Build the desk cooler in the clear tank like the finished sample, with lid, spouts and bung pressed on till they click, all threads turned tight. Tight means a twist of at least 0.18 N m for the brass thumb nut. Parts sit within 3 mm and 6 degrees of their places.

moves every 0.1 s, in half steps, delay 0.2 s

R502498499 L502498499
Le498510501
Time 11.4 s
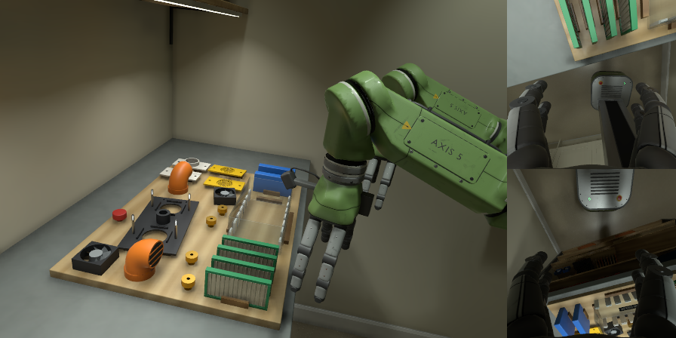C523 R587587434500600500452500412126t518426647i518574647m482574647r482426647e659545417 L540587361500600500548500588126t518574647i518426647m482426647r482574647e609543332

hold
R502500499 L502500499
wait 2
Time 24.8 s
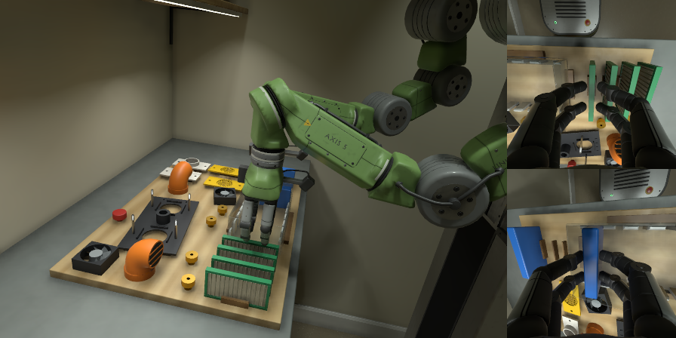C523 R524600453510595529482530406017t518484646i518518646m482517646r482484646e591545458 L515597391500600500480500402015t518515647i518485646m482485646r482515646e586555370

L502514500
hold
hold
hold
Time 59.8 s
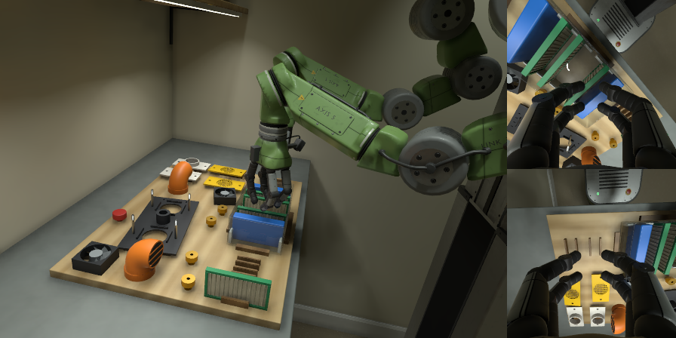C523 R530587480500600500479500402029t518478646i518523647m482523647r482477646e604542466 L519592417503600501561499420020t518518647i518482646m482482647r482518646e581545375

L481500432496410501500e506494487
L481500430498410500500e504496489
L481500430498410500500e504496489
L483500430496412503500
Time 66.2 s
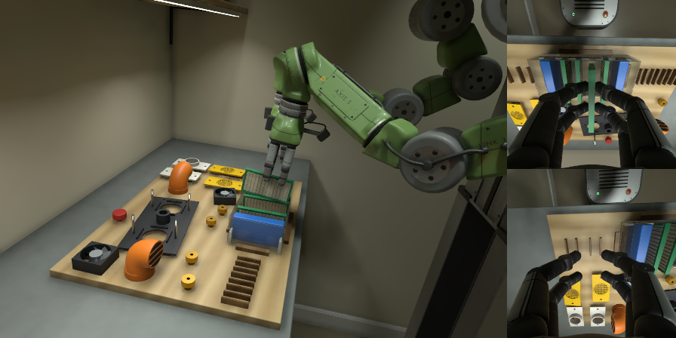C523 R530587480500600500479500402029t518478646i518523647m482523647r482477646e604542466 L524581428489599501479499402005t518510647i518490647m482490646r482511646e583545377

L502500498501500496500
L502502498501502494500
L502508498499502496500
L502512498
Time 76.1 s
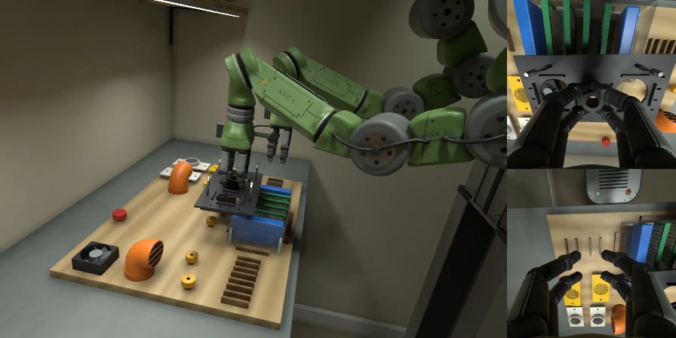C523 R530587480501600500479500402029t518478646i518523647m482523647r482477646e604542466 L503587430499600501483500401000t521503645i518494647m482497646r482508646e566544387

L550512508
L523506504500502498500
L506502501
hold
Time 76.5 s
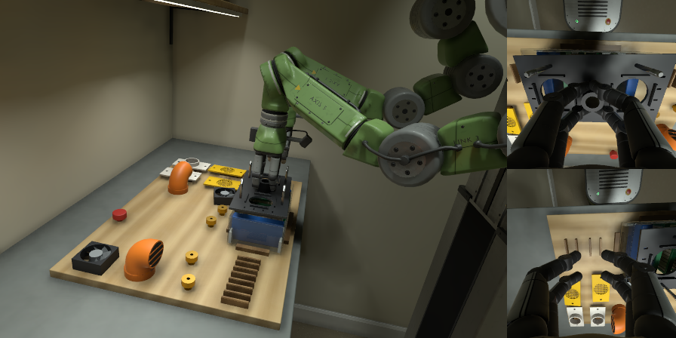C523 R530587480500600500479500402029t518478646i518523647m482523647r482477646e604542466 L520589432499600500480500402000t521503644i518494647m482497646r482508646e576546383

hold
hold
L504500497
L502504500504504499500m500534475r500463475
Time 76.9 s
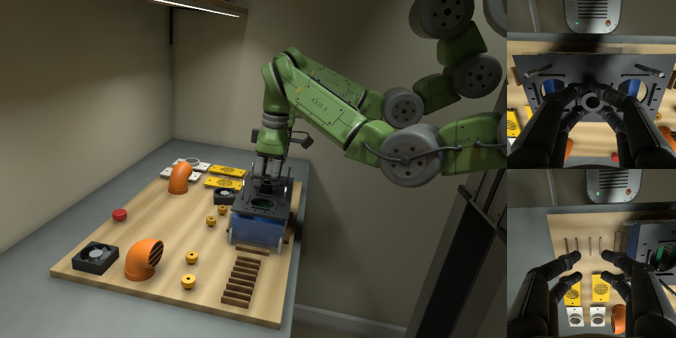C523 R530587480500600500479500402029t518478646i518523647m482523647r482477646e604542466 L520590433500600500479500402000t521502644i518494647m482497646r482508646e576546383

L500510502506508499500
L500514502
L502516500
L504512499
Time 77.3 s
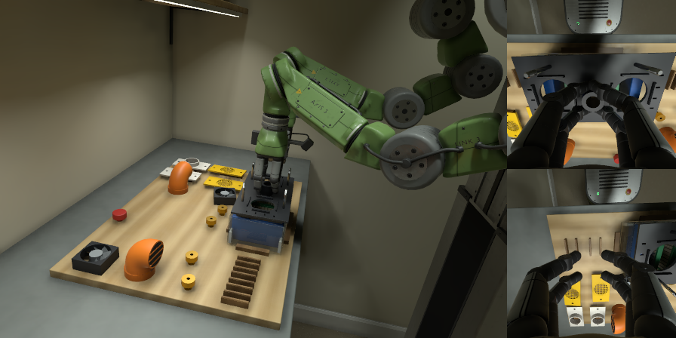C523 R530587480500600500479500402029t518478646i518523647m482523647r482477646e604542466 L520592433500600503476503403000t522502644i518493647m482498646r482508646e577547382

Lm500532476
L504508499500502500500
hold
hold
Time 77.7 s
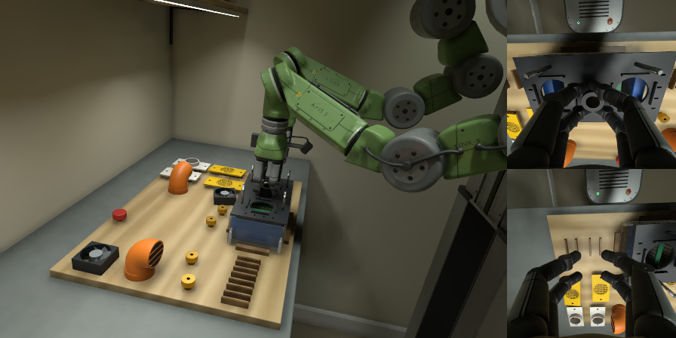C523 R530587480500600500479500402029t518478646i518523647m482523647r482477646e604542466 L520593433500600503476503403000t522502644i518493647m482498645r482508646e577548382

L504496497
L504484497
L502482500
L502488500t496479487
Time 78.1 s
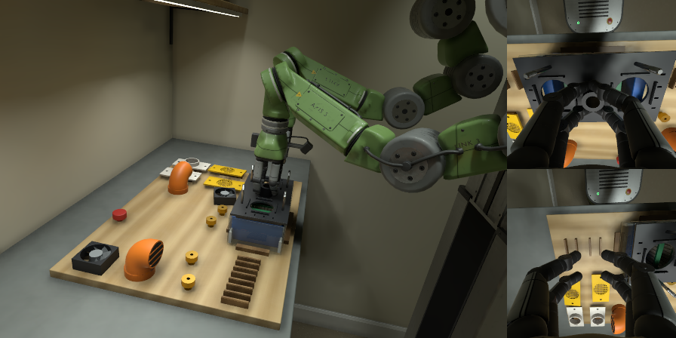C523 R530587480500600500479500402029t518478646i518523647m482523647r482477646e604542466 L520593433500600503475503403000t522502644i518493647m482498645r482508646e577547382

hold
hold
hold
L502500500
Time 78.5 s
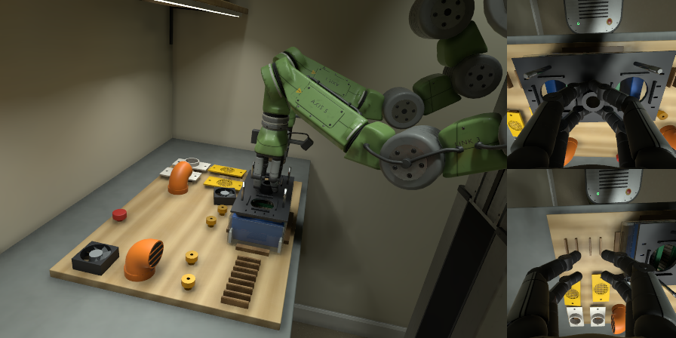C523 R530587480500600500479500402029t518478646i518523647m482523647r482477646e604542466 L520590433500600503475503403000t522502644i518493647m482498645r482508646e577546382

L502504500498502500500
L502506500498506500500
L502510500
L502514500
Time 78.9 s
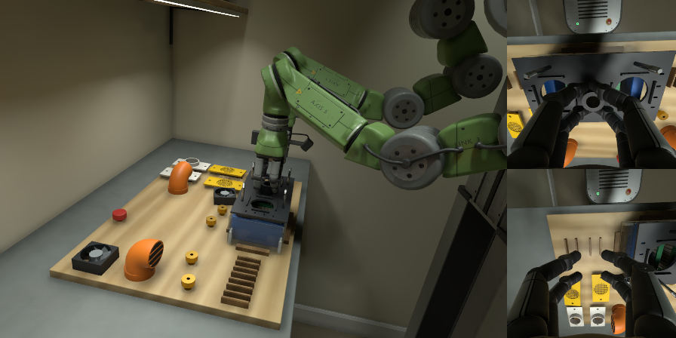C523 R530587480500600500479500402029t518478646i518523647m482523647r482477646e604542466 L520591433500600502474502403000t522502644i518493647m482498645r482508646e577547382

L502510500
hold
hold
hold
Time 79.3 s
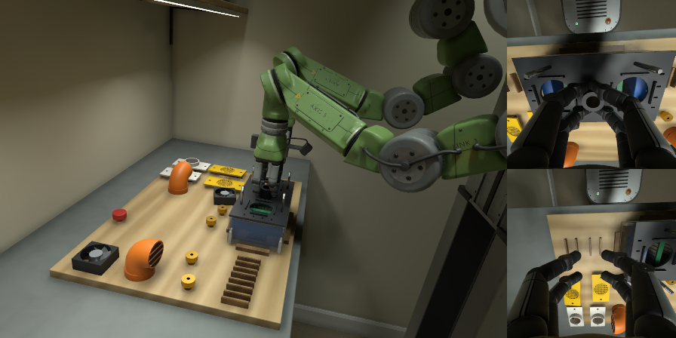C523 R530587480500600500479500402029t518478646i518523647m482523647r482477646e604542466 L520594433500600502473502404000t522502644i518493647m482498645r482508646e577548382

L502504498
L502508498
L502514498
L502520498
L504526497
L504532497
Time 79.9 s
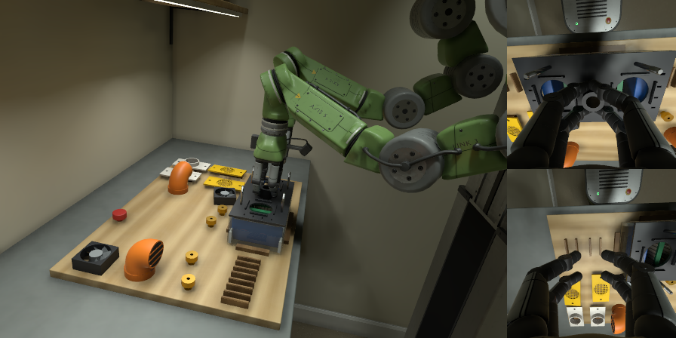C523 R530587480500600500479500402029t518478646i518523647m482523647r482477646e604542466 L520594434500600502473502404000t522502644i518493647m482499645r482508646e576548382

L504538497
L502540498e504522497
L502544498
L502546498
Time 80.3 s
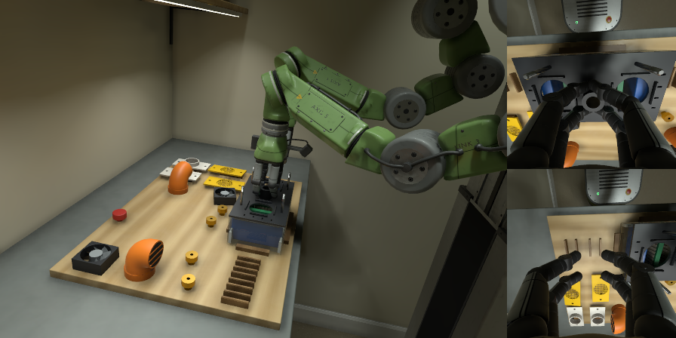C523 R531587480500600500479500402029t518478646i518523647m482523647r482477646e604542466 L520594434499600503473503404000t522502644i518493646m482499645r482508646e576548382

hold
L502544498
L502534498
L502522498
L502510498
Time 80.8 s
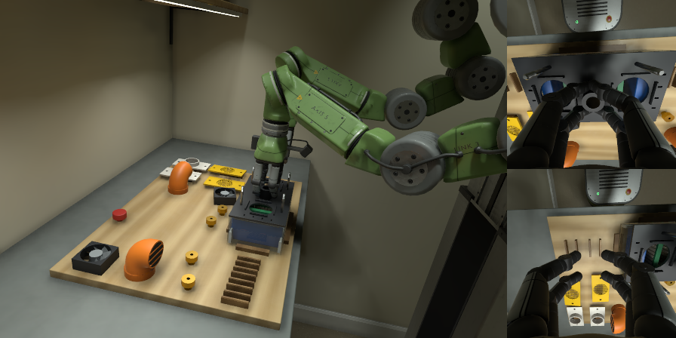C523 R531586479500600500479500402029t518478646i518523647m482523647r482477646e604542466 L520594434499600503473503404000t522502644i518493646m482499645r482508646e576549383

L502502498
L504496497
L504492497
hold
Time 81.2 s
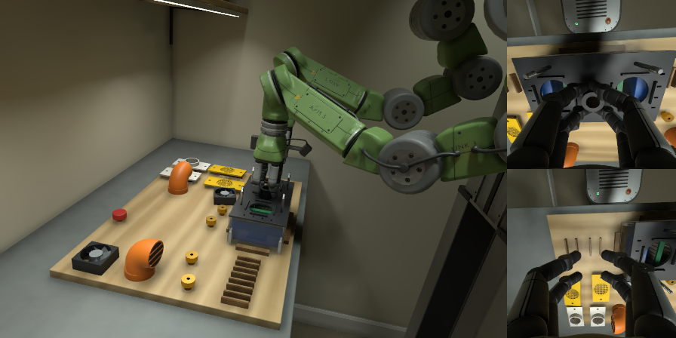C523 R530587480500600500479500402029t518478646i518523647m482523647r482477646e604542466 L520594433501600502472502404000t522502644i518493646m482499645r482507646e576549382

hold
hold
hold
L502498500t497480487
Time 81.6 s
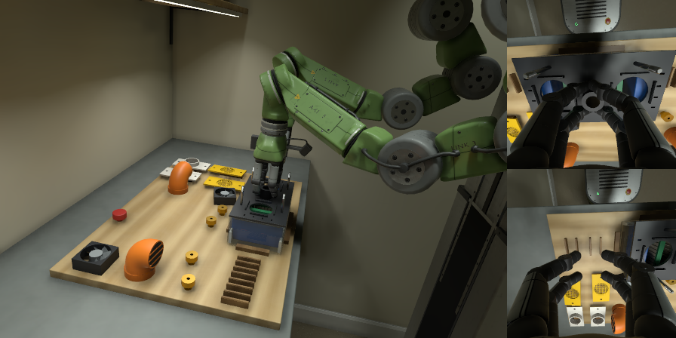C523 R530587480500600500479500402029t518478646i518523647m482523647r482477646e604542466 L520594433500600502472502404000t522502644i518493647m482499645r482507646e577549382

L502500500t497489493i500526484m500520486r500475485
Lt497508500i500501496m500495497r500499496
Lt497523502i500482500m500477501r500517500
Lt497525503i500479501m500474502r500520501
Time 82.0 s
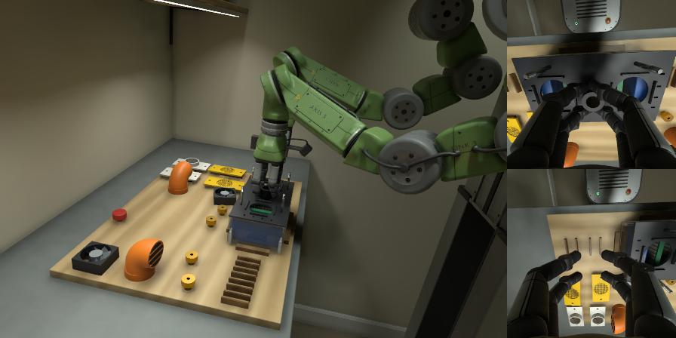C523 R530587480500600500479500402029t518478646i518523647m482523647r482477646e604542466 L520594433500600502473502404000t522502644i518493646m482499645r482507646e577549382

Lt498523502i500479501m500474502r500521501
Lt499509501i500491501m500489501r500510501
Li500494501m500492501r500502500
Lm500494502r500499500
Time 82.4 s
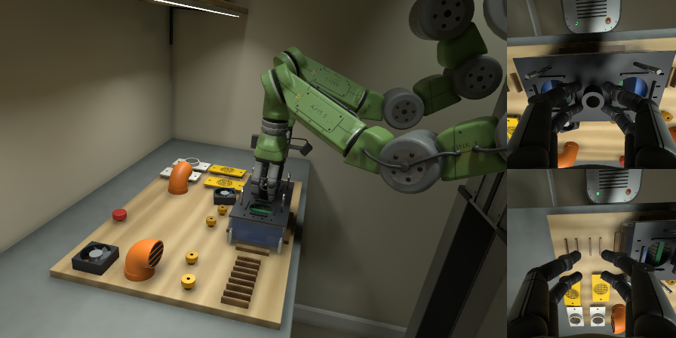C523 R530587480500600500479500402029t518478646i518523647m482523647r482477646e604542466 L520593433500600502473502404032t519525646i518477646m482478645r482526646e577548382

L502504498i500495501m500493502
L502492498
L502476498i500495501m500492502
L502464498t500504501i500498500m500496501
L502458500t500499500i500502500m500502500
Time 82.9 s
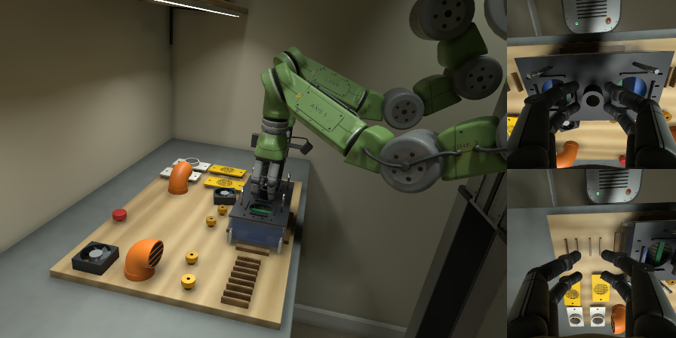C523 R530587480500600500479500402029t518478646i518523647m482523647r482477646e604542466 L520592433500600502473502404042t518529647i518471647m482471647r482528646e576547382

L504472499t500497500m500504499
hold
L502498498
Li500501500m500501500
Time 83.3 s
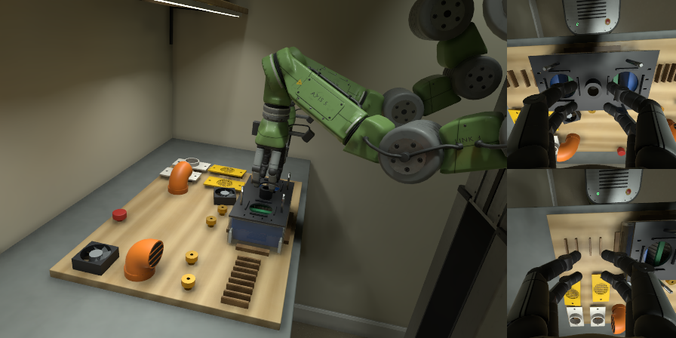C523 R530587480500600500479500402029t518478646i518523647m482523647r482477646e604542466 L520586433500600502473502404042t518529647i518472647m482471647r482528646e576544383

B501500500
B508500499
B521501496
B532501494
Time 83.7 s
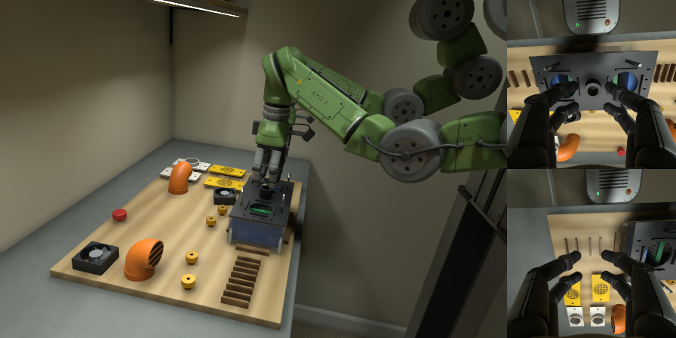C523 R530587480500600500479500402029t518478646i518523647m482523647r482477646e604542466 L520585433500600502473502404039t518527647i518473647m482472646r482528646e576544383

B536501494
B530501495
B517500497
hold
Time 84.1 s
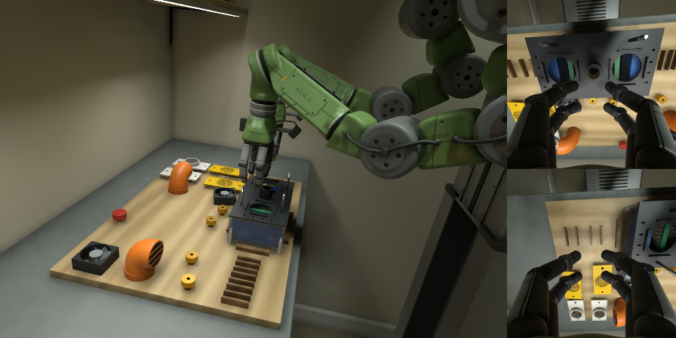C523 R521587483500600500478500403029t518478646i518523647m482523647r482477646e593542468 L510585436500600502471502404039t518527647i518473647m482473647r482528646e564544385

hold
hold
hold
hold
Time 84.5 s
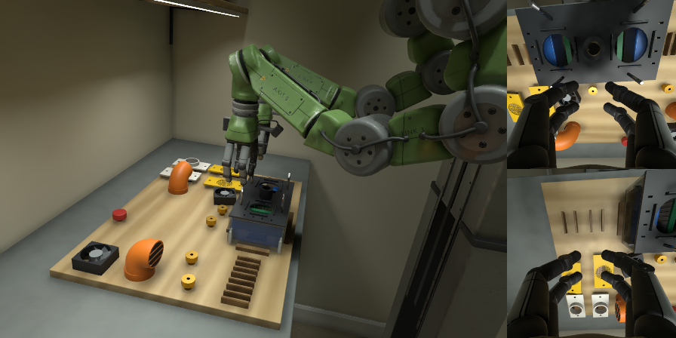C523 R516587484501600500477500403029t518478646i518523647m482523647r482477646e590542469 L505586438501600502471502404039t518527647i518473647m482473647r482528646e561544386

hold
hold
hold
hold
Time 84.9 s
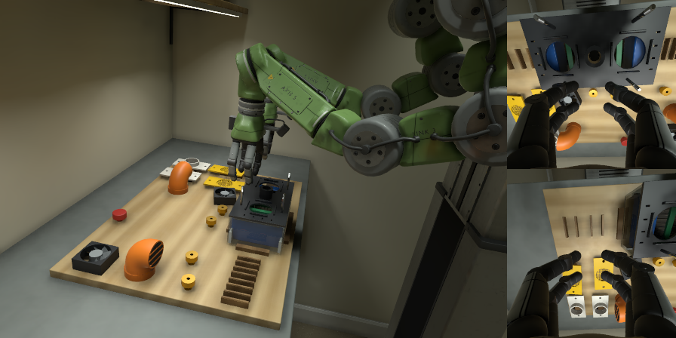C523 R516587484501600500477500403029t518478646i518523647m482523647r482477646e589542469 L505586438500600502471502404039t518527647i518473647m482473647r482528646e560544387

hold
R504498497500494500500t500495501i500505500m500504500r500496501 L478504492500496502500t500495500i500504500m500504500r500497500
R499500496500490500500t500490501i500510500m500510500r500490501 L443516488500492502500t500494500i500505500m500505500r500495500
R495500497500488500500t500485500i500515500m500515500r500486500 L414524485498488502500i500505500m500505500
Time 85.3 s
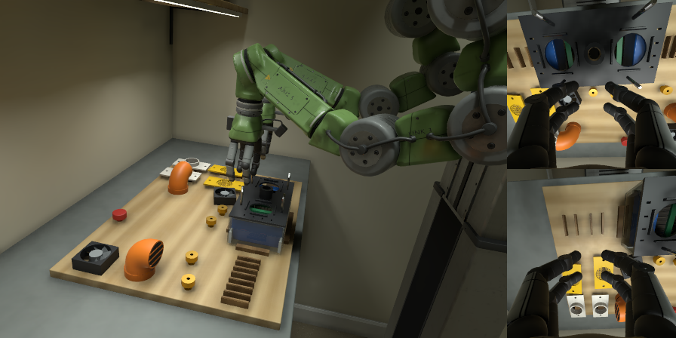C523 R516587484500600500477500403029t518478646i518523647m482523647r482477646e590542469 L506585438500600502471502404039t518527647i518473647m482473647r482528646e560544386

R498500498500486500500t500486500i500515500m500515500r500485500 L401526481499486504500i500501500m500501500r500499500
R500500498500486500500 L394526478499484506500t500493497i500510497m500509497r500491497
R503498495500486500500t500496500r500495500 L396526476499484508500t500499500i500501500m500502500r500498500
R505496495500488502500 L398526478499484508500r500499501
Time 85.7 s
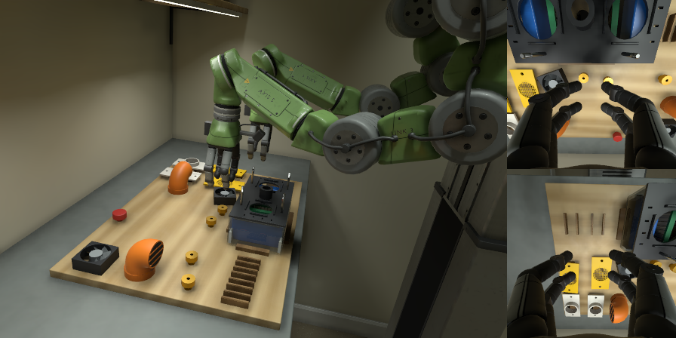C523 R516587484500600500485500401058t518463647i518536647m482536647r482464647e590542469 L490590435499600501478501402028t518521647i518478647m482477646r482523646e551545390

R505498495500488502500 L398526478501484508500t500503501
R501498496500486500500 L396526478501484508500
R499498496500486500500 L394526476501484508500
R502498498500488500500 L392526477499484508500m500499500
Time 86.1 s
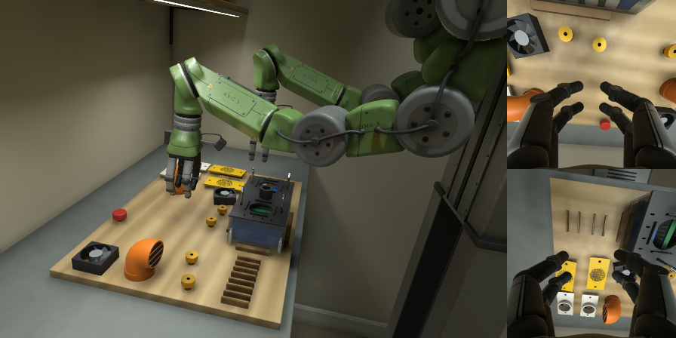C523 R516587483500600500495500400067t518459647i518542647m482541647r482459647e590541469 L468596430495600500490500401025t518520647i518480646m482480646r482521647e537544393

R504500497500488500500 L396526478499486508500
R503498495500486500500 L411522481501488508500
R503498495500488500500 L430516486501490506500
R504498497500492500500 L462508491
